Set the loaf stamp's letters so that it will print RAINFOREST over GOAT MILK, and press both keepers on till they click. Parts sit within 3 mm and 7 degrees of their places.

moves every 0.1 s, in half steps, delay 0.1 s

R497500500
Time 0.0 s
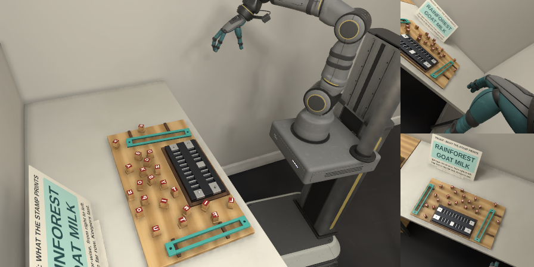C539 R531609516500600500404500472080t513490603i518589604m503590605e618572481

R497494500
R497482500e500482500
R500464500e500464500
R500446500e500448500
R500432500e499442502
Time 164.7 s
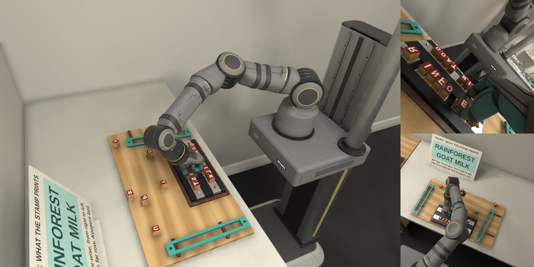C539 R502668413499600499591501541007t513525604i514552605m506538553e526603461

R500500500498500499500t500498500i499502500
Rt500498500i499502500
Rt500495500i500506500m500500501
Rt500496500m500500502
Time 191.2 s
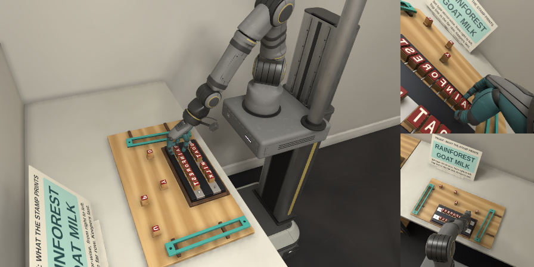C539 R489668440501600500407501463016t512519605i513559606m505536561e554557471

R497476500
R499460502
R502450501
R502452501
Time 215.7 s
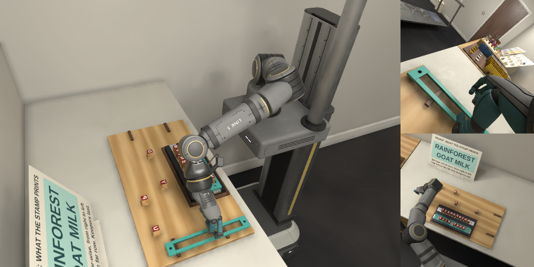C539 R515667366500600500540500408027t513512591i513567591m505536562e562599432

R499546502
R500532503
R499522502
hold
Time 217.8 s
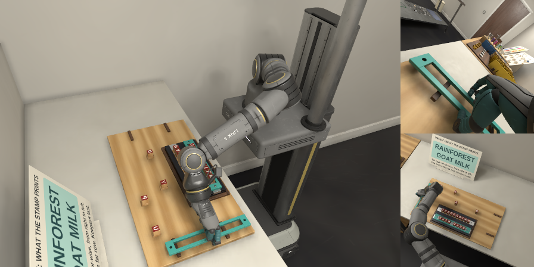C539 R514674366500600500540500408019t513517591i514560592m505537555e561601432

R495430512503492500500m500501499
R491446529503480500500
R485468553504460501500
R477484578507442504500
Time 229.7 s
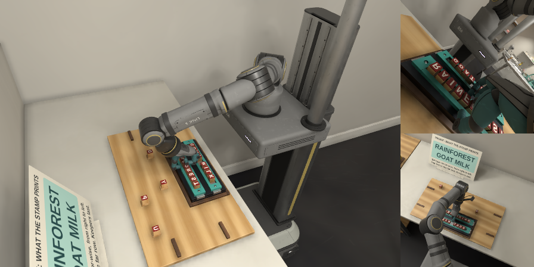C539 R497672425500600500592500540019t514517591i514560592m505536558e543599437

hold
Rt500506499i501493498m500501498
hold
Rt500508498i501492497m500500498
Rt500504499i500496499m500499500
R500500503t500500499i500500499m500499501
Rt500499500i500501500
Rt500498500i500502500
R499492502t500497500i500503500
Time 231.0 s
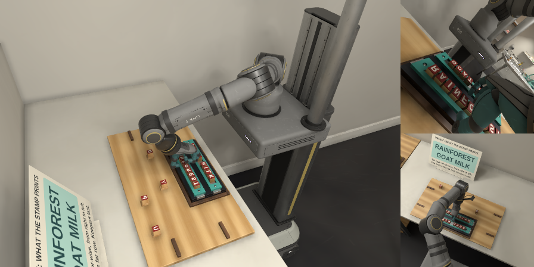C539 R497669425500600500592500540023t514514591i514563592m505536557e543598437

R496438475498500506500m500500503
R491432450495500512500e496474510
R485424423493500517500e489478512
R482414402490500520500
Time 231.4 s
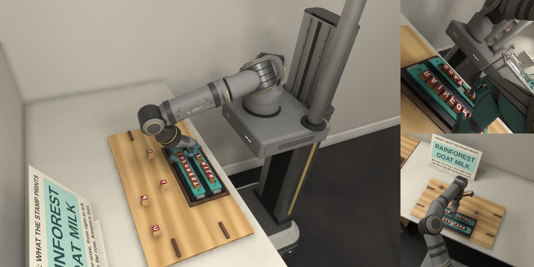C539 R496659420496600499591504540027t513512591i513567592m505536562e544593439

R480408389489500522500
R481412398490500520500
R483426416491500516500
R489448443494500510500
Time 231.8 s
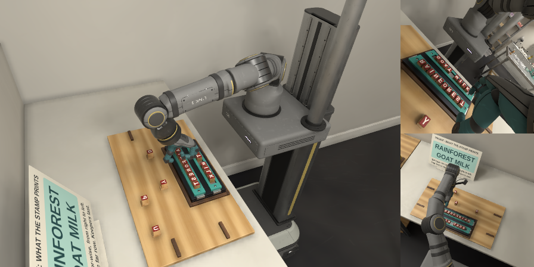C539 R492645403484599494590517540027t513512591i513567592m505536562e538594441

R494470471495500506500
R496488489
hold
hold
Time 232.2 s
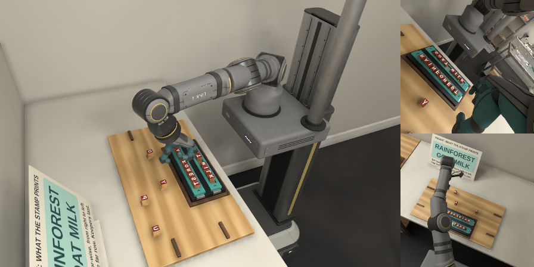C539 R491640398481598492590521539027t513512591i513567592m505536562e535596442

hold
hold
hold
hold
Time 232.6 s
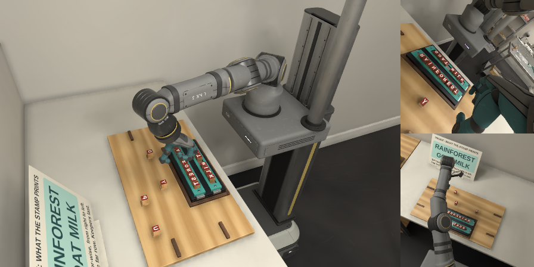C539 R491640398481598492589521539027t513512591i513567592m505536562e535596442

hold
hold
hold
hold
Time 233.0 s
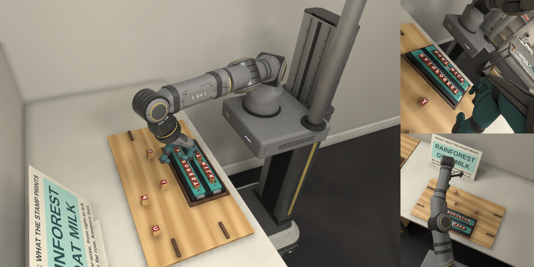C539 R491640398481598492589521539027t513512591i513567592m505536562e535596442

done
